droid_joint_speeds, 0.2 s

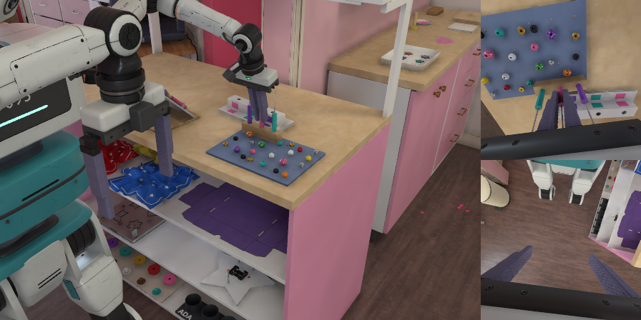R joints 113 7 -87 93 -67 94 -93, 371 37 235, 0 0 -100, 0 100 0, 128. L joints 55 117 -74 107 -96 68 -98, 237 658 73, 2 26 -97, -100 8 0, 11. Torso joints 378. Base. Camera 853 -380 665, -47 71 -52, 84 55 -1

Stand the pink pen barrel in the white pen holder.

[0.00, 0.00, 0.00, 0.00, 0.00, 0.00, 0.00, 0.00, 0.01, 0.02, 0.05, 0.00, 0.03, 0.05, -0.02, 0.95, 0.000, 0.000, 0.000, 0.00]
